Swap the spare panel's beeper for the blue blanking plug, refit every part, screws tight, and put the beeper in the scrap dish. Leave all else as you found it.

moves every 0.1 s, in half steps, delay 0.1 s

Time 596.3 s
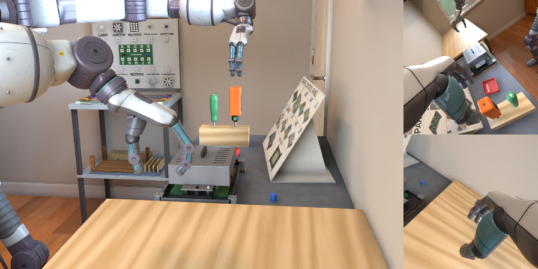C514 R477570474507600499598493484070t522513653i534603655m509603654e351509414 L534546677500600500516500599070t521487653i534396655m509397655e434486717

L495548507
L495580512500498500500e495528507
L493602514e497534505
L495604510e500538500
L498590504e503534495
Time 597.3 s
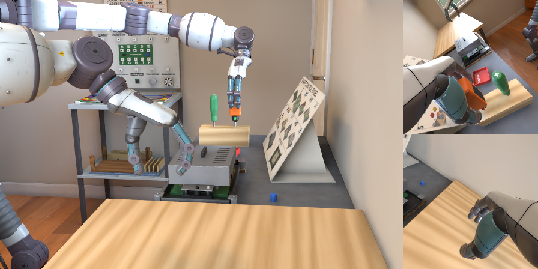C514 R477570474507600499598493484070t522513653i534603655m509603654e351509414 L532576679500600500515500599070t521487653i534396655m509397655e434497717

hold
Lt500497500i500503500m500503500
Lt500495500i500505500m500505500
hold
Lt500496500i500505500m500505500
Lt500496500i500505500m500505500
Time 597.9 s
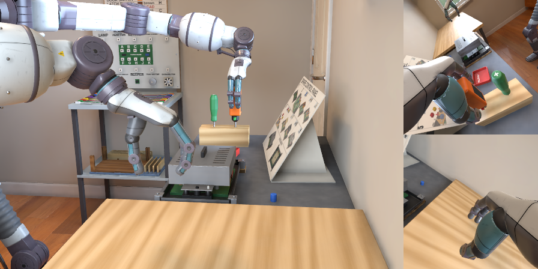C514 R477570474507600499598493484070t522513653i534603655m509603654e351509414 L532577679500600500515500599063t522484653i533401655m509401655e434497717

Lt500496500i500505500m500505500
Lt500496500i500505500m500505500
Lt500496500i500505500m500505500
Lt500496500i500506500m500505500
Lt500496500i500506500m500505500
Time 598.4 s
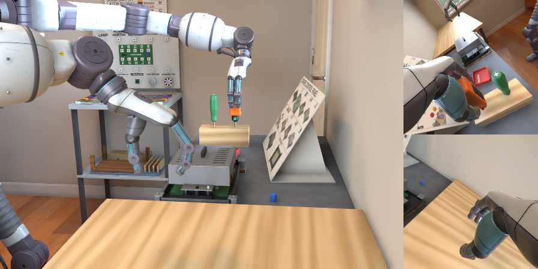C514 R477570474507600499598493484070t522513653i534603655m509603654e351509414 L532576679500600500515500599050t522478653i533408655m509408655e434497717

Lt500496500i500506500m501505500
Lt500496500i500506500m501505500
Lt500496500i500506500m500505500
Lt500498500i500502500m500501500
Lt501484497i499507498m499506498
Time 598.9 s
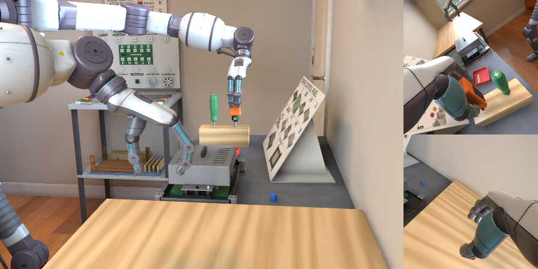C514 R477570474507600499598493484070t522513653i534603655m509603654e351509414 L532576679500600500515500599039t522475654i534416655m509415655e434497717

Lt502472493i498512496m499511495
L500494500t503466490i498516495m499515494
L500478500
L500454500t503467490i498518495m499516494
L500426500e489468509
L499404498500498500500e492460509
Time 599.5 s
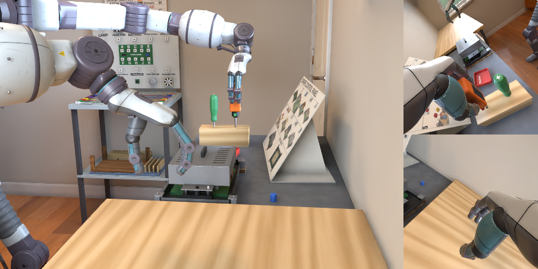C514 R477570474507600499598493484070t522513653i534603655m509603654e351509414 L533571679500600500515500599036t522472653i533416655m509416654e433496718

L498394494e492458509
L493406480498494501500e486462512
L487436454500486500500
L481460425500476500500
L474478401500470500500
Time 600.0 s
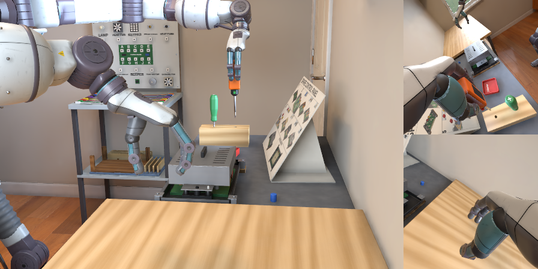C514 R477570474507600499598493484070t522513653i534603655m509603654e351509414 L531550673500600500508500600036t522472653i533416655m508416654e430487721

L471484391498466501500e474484522
L470488387497466500500e482482516
L471488388497466500500e488486510
L471490388499466498500e494488505
L471490388499466498500e497478500
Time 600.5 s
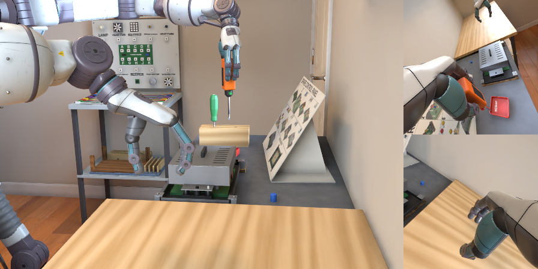C514 R477570474507600499598493484070t522513653i534603655m509603654e351509414 L524546646500600501479499598036t522472653i533416655m508416654e425483725

L471488388499466498500e506476492
L471486388497466500500e511468485
L470492387497466500500
L472486387499466498500
L471492388499466498500e531462463
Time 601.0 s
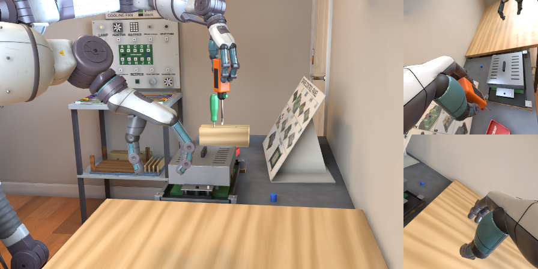C514 R477570474507600499598493484070t522513653i534603655m509603654e351509414 L517543617500600500450500587036t522472653i533416655m508416654e427476723

L471490388499466498500e536454453
L471488388499466498500e543452440
L472486387499466498500e547454431
L472490390500466500500t502468491
L472490390502466499500
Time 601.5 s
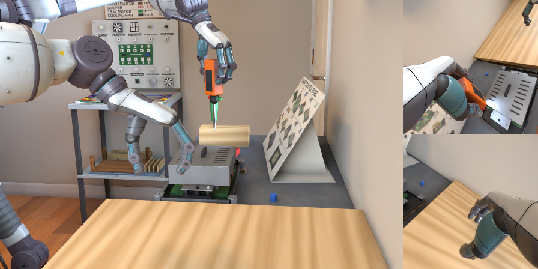C514 R477570474507600499598493484070t522513653i534603655m509603654e351509414 L510541589499600499427500568036t522472653i533416655m508416654e437465709

L474488389500466497500e553466405
L474486389500464497500e551464399
L472488390500466500500e550472389
L472488387500466500500e547472382
L472494390500466500500e543476374
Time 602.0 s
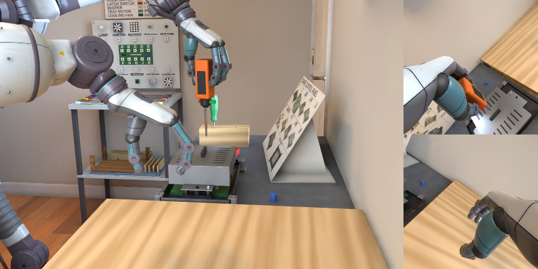C514 R477570474507600499598493484070t522513653i534603655m509603654e351509414 L503539561499600499410500543036t521472653i533416655m508416654e450457686

L473504391502468499500e539486373
L475532403502470499500e536504378
L481560422500476497500e530518393
R498502501501500502500 L487590451500484500500e528544424
L493590477500492500500e521548453
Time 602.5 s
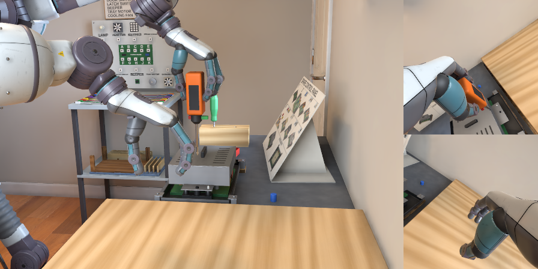C514 R477571474507600499598493484070t522513653i534603655m509603654e351509414 L496547536500600500402500519036t521472653i533416655m508416654e459456655

L499566493e512534477
L500540500
L498516501
hold
hold
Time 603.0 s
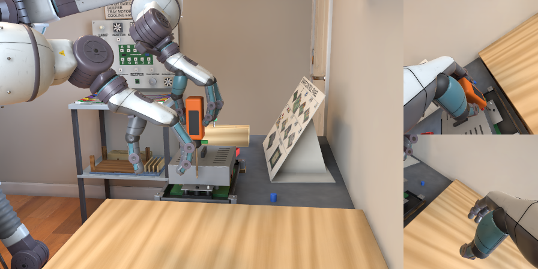C514 R477570474507600499598493484070t522513653i534603655m509603654e351509414 L496560535500600500401500516036t521472653i533416655m508416654e463464648

hold
L500504494498500501500
R500500500 L501510492
L501512492498500501500
L499510496
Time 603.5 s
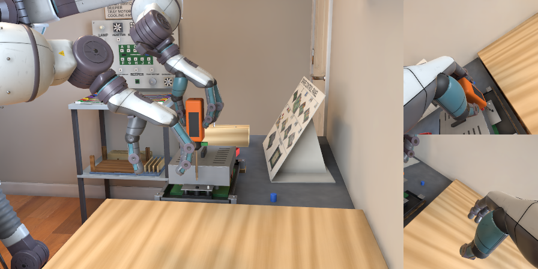C514 R477570474507600499598493484070t522513653i534603655m509603654e351509414 L496561533499600499401499517036t521472653i533416655m508416654e463465648

L500510500
L498514501499500498500
L501516502
L500516500
L500512500
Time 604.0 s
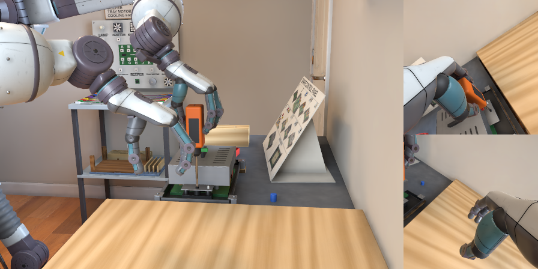C514 R477570474507600499598493484070t522513653i534603655m509603654e351509414 L496565533499600498401500517036t521472653i533416655m508416654e464468647

L499510498e500502494
L500510500e500500494
hold
hold
hold
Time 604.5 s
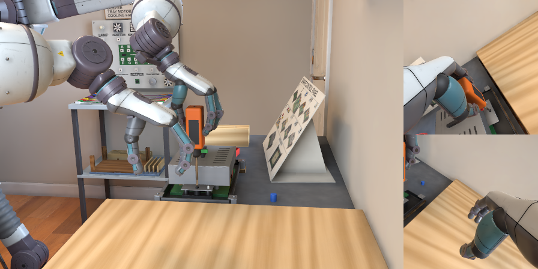C514 R477570474507600499598493484070t522513653i534603655m509603654e351509414 L496566533500600498401500517036t521472653i533416655m508416654e464468647

hold
hold
hold
hold
hold
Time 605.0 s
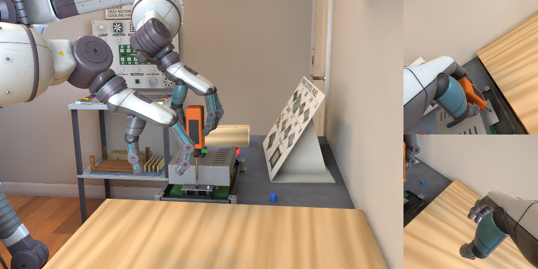C514 R477570474507600499598493484070t522513653i534603655m509603654e351509414 L496566533500600498401500517036t521472653i533416655m508416654e464468647

hold
hold
hold
hold
hold
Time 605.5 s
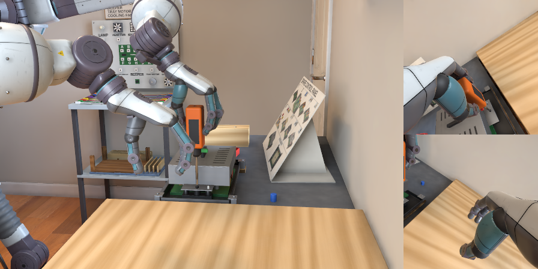C514 R477570474507600499598493484070t522513653i534603655m509603654e351509414 L496566533500600498401500517036t521472653i533416655m508416654e464468647

hold
hold
hold
Lt502467490m500515495
hold
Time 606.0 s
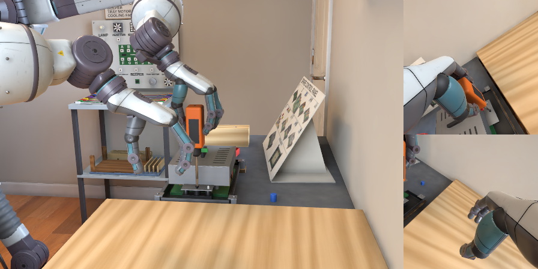C514 R477570474507600499598493484070t522513653i534603655m509603654e351509414 L496565533500600498401500517036t521472653i533416655m508416654e464468647

L500514503
hold
hold
hold
hold
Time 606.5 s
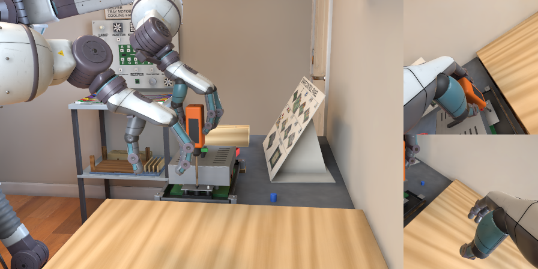C514 R477570474507600499598493484070t522513653i534603655m509603654e351509414 L496565533500600498401500517036t520472653i533417655m509416654e464468647

Lt504467491
hold
hold
L501514502
hold
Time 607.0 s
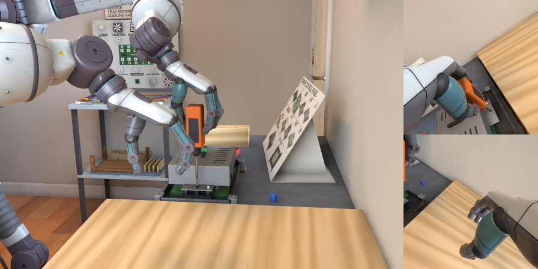C514 R477570474507600499598493484070t522513653i534603655m509603654e351509414 L496565533500600498401500517036t520472653i533417655m509416654e464468647

hold
hold
hold
Lt505467490
hold
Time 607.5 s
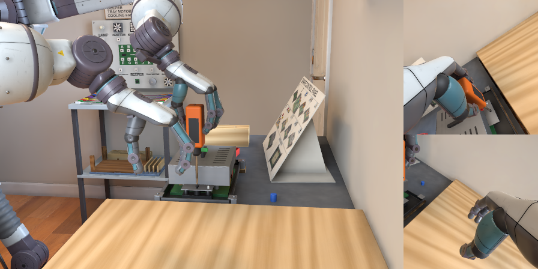C514 R477570474507600499598493484070t522513653i534603655m509603654e351509414 L496565533500600498401500517036t520472653i533417655m509416654e464468647

hold
hold
hold
hold
hold
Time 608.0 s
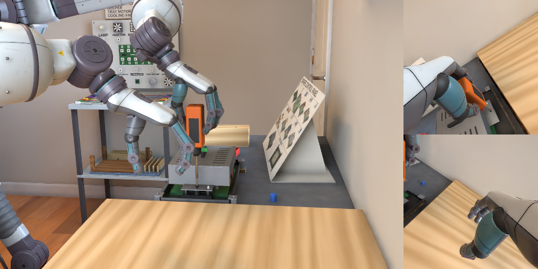C514 R477570474507600499598493484070t522513653i534603655m509603654e351509414 L496565533500600498401500517036t521472653i533417655m509416654e464468647

hold
L498498501
L498482501
L500458500
L500432500e489458509
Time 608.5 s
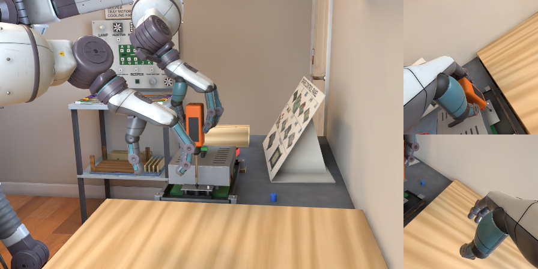C514 R477570474507600499598493484070t522513653i534603655m509603654e351509414 L496563533499600498401500517036t521472653i533416655m509416654e464468647

L498410501e485444510
L498396504e482440516
L501390517e478442527
L506394535e475446548
L511412562e472456569
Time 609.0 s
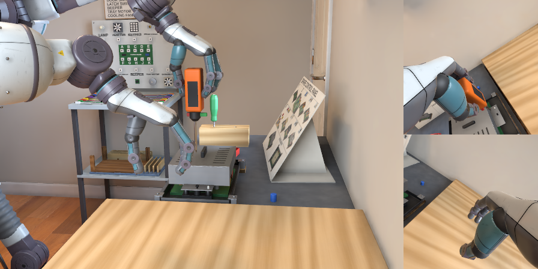C514 R477570473507600499598493484070t522513653i534603655m509603654e351509414 L496539535500600498401500516036t521472653i533416655m509416654e460455652

L513438586e472476587
L517458604e467488597
L516482612e467504604
L516498615e465514604
L518496614e459512603
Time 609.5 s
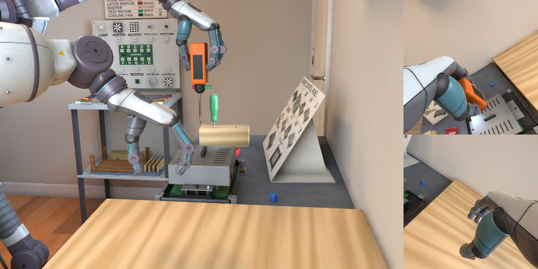C514 R477570474507600499598493484070t522513653i534603655m509603654e351509414 L500527559500600498401500517036t521472653i533416655m509416654e452449674

L516504612e457516597
L517504609e456520590
L515528608501498502500e459532585
L516544596e464538575
L512574573e477546553
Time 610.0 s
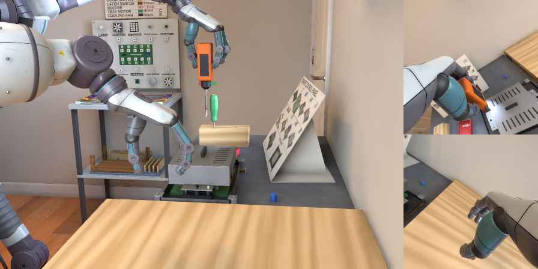C514 R477570474507600499598493484070t522513653i534603655m509603654e351509414 L505530587500600498401500516036t521472653i533416655m509416654e441454699

L507594549e493550529
L504606523e506548513
L501602507e514546498
L500580500e515534493
L500550500
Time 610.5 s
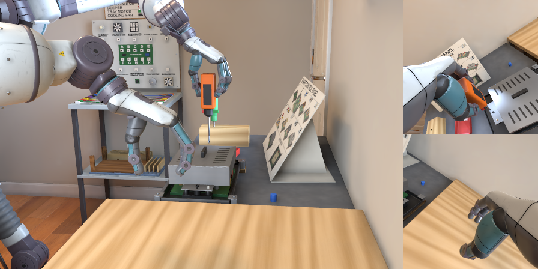C514 R477570474507600499598493484070t522513653i534603655m509603654e351509414 L506555596499600499401499516036t521472653i533416655m509416654e440467706

L498524501
hold
hold
hold
L503508500
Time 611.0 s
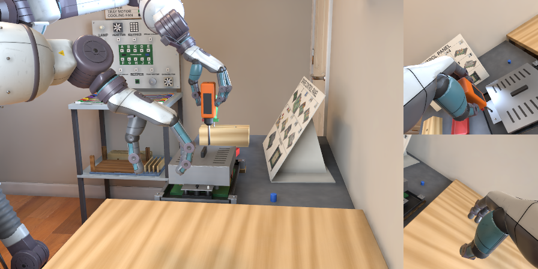C514 R477570474507600499598493484070t522513653i534603655m509603654e351509414 L506560596500600499401500516036t521472653i533416655m509416654e441470706

L505518503503500500500
L505524503
L501520502
L499518498
L499514498
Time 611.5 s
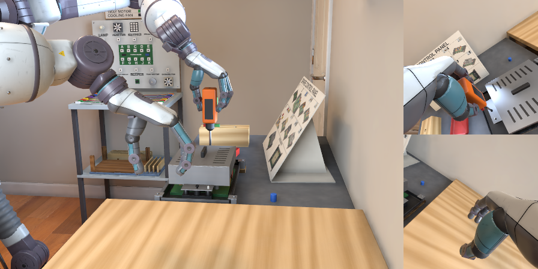C514 R477570474507600499598493484070t522513653i534603655m509603654e351509414 L507564597499600500401499516036t521472653i533416655m509416654e442472705

L500512500
L500510500
L498510501
hold
hold
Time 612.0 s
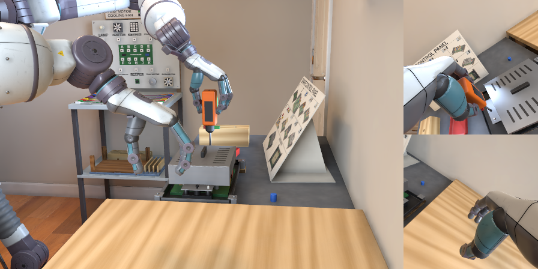C514 R477570474507600499598493484070t522513653i534603655m509603654e351509414 L507566597500600500401500516036t521472653i533416655m509416654e443473705

hold
hold
hold
hold
hold
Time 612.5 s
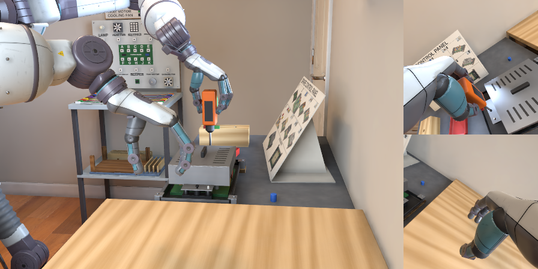C514 R477570474507600499598493484070t522513653i534603655m509603654e351509414 L507566597500600500401500516036t521472653i533416655m509416654e442473705

hold
hold
hold
hold
Lt505467491
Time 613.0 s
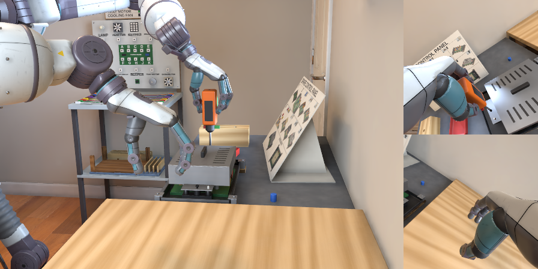C514 R477570474507600499598493484070t522513653i534603655m509603654e351509414 L507565597500600500401500516036t521472653i533416655m509416654e442473705

hold
hold
hold
hold
hold
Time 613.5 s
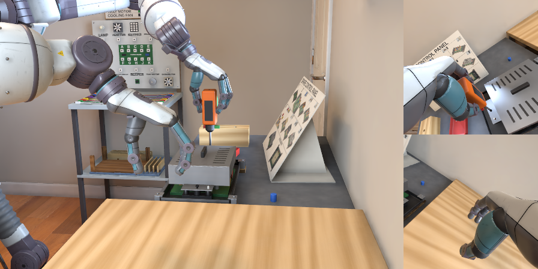C514 R477570474507600499598493484070t522513653i534603655m509603654e351509414 L507565596500600500401500516036t522472653i533416655m509416654e442473705

hold
hold
hold
hold
hold
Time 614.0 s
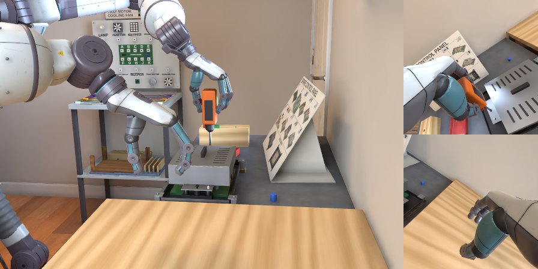C514 R477570474507600499598493484070t522513653i534603655m509603654e351509414 L507565596500600500401500516036t522472653i533416655m509416654e442473705

hold
hold
hold
hold
hold
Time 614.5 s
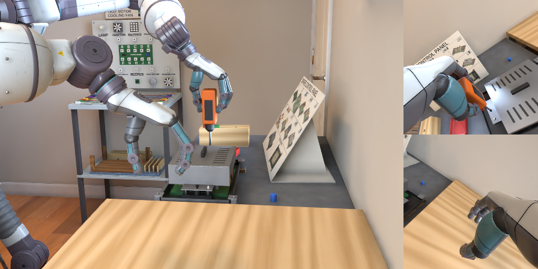C514 R477570474507600499598493484070t522513653i534603655m509603654e351509414 L507565596500600500401500516036t522472653i533416655m509416654e442473705

L501514502t503467490m499516494
hold
hold
hold
hold
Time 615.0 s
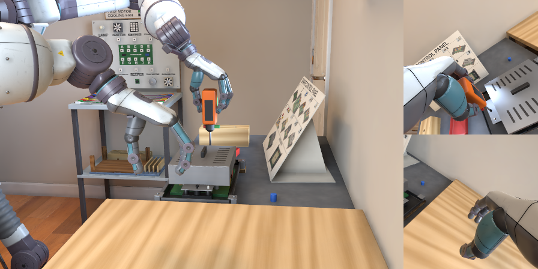C514 R477570474507600499598493484070t522513653i534603655m509603654e351509414 L507565596500600500401500516036t522472653i533416655m509416654e442473705

L498512501
hold
hold
hold
hold
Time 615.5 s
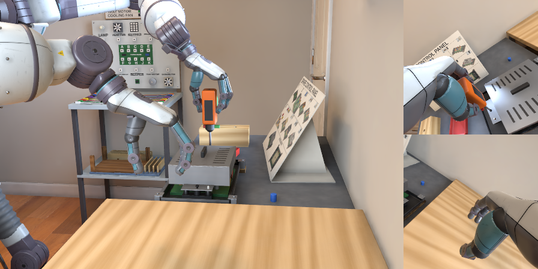C514 R477570474507600499598493484070t522513653i534603655m509603654e351509414 L507565596500600500401500516036t522472653i533416655m509416654e442473705

hold
hold
R506504513t500504500i500497500m500497500 L500498503e497490503
R510506533t500508500i500493500m500493500 L500480503500500500500
R516508562t500511500i500490500m500490500 L503454503
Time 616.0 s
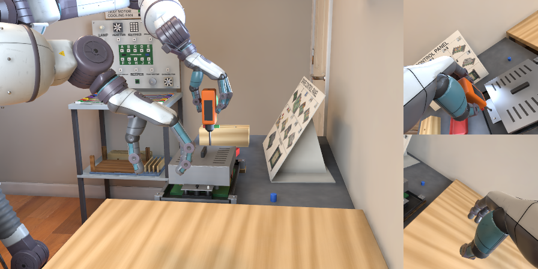C514 R477570475507600499598493484068t522514653i534602655m509602654e351509414 L507565597499600500401499516036t522472653i533416655m509416654e442472705

R521510584t500511500i500489500m500489500 L504438507500504500500
R524512600t500510500i500489500m500489500 L506442526500516500500e469476532
R525514604t500509500i500489500m500489500 L513458549500526500500e456486547
R527512606t500508500i500494500m500495500 L520478567498534501500e447500561
R528512607t500503500i500496500m500496500 L522488576498538501500e444510563
